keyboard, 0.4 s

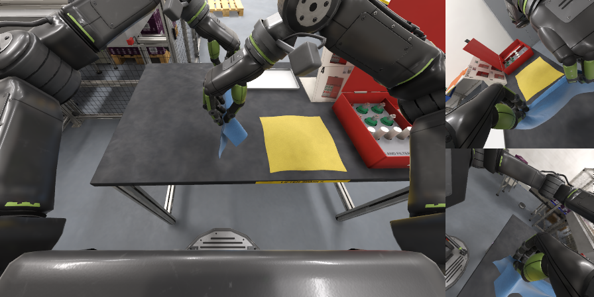R 3 257 261, 0 100 -1, -100 0 1, 0, tips 16 43 122, 23 55 125, 4 55 125, -12 50 121, -28 52 109. L 3 256 432, 1 100 0, -100 1 1, 0, tips 16 -47 123, 28 -52 126, 4 -54 125, -13 -48 122, -27 -50 109. Base. Head 0 55. Camera 471, 0 82 57, 100 0 0

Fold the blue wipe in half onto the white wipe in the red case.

R> a1 L> a1 B 0 -4 0.0
